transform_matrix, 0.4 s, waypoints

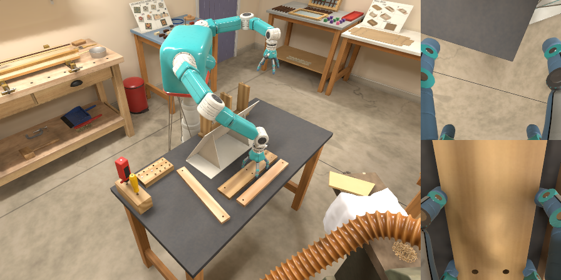R 437 -509 17, 0 0 -100, 12 -99 0, 109, tips 0 -62 124, 60 0 124, 0 60 124, -62 0 124. L 496 149 273, 1 -1 -100, -90 -43 0, 126, tips 0 73 123, 73 0 123, 0 -73 123, -73 0 123. Base. Camera 315 -1504 1033, -9 76 -65, 99 12 1
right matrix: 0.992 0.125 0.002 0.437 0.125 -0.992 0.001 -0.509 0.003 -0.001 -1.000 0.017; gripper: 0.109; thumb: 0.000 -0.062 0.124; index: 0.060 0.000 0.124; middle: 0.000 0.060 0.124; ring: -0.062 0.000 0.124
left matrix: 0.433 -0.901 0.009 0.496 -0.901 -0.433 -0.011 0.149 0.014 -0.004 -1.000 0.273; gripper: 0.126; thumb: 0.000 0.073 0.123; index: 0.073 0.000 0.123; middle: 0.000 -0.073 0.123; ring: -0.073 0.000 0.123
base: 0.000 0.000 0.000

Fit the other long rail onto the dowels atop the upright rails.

right matrix: 0.992 0.125 0.001 0.437 0.125 -0.992 0.002 -0.509 0.001 -0.001 -1.000 0.041; gripper: 0.094; thumb: 0.000 -0.019 0.119; index: -0.001 0.000 0.107; middle: 0.000 0.000 0.109; ring: 0.001 0.000 0.108
left matrix: 0.433 -0.901 0.009 0.497 -0.901 -0.433 -0.011 0.149 0.014 -0.003 -1.000 0.273; thumb: 0.000 0.073 0.124; index: 0.073 0.000 0.124; ring: -0.073 0.000 0.124
